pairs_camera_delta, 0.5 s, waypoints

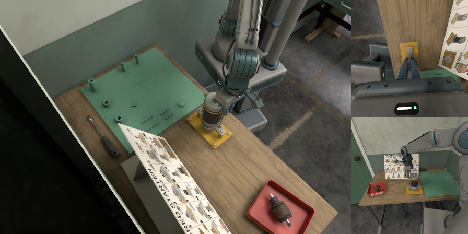R 171 -22 863, -1 52 86, -78 53 -34, 9. Camera 910, 1 -52 -86

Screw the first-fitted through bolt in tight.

position x=-3 y=+1 z=-1 rotation rx=-0.4 ry=+14.8 rz=+24.3 grip=+15
